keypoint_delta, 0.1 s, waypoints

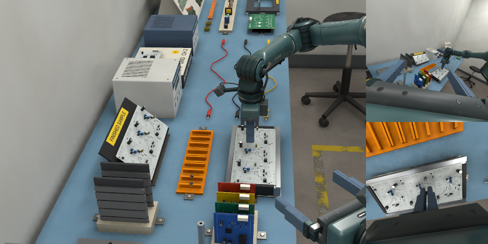R 140 812 1178, 1 100 0, 15 0 99, 5. L 178 560 649, -49 7 87, 87 0 49, 110. Base. Camera 881, -3 54 84, 100 5 0

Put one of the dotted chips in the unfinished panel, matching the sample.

R500507499501500507500500496 L500500500 B500500500
